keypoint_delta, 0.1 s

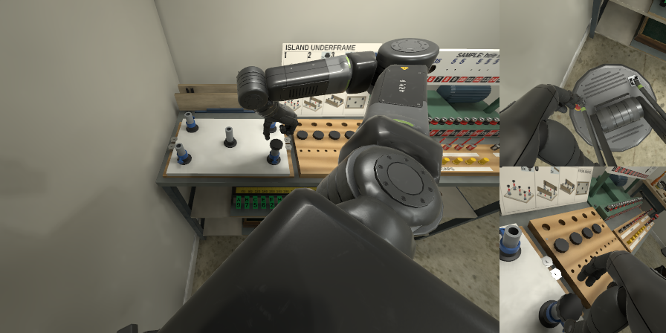R 95 438 452, -1 100 1, 91 0 41, 56, tips 15 11 124, 23 82 126, 6 82 126, -10 40 65, -21 39 59. L -179 629 -100, 68 71 -16, 56 -65 -51, 96, tips 15 12 123, 21 -106 124, 4 -106 125, -13 -107 122, -28 -104 102. Base. Head -46 54. Camera 1418, 1 81 59, 100 -1 0

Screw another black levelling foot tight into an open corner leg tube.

R498503506500499498500499498t500500500i500500500m500500500r500500500l500500500 L498500505500500499501501498 B531476500 E501499
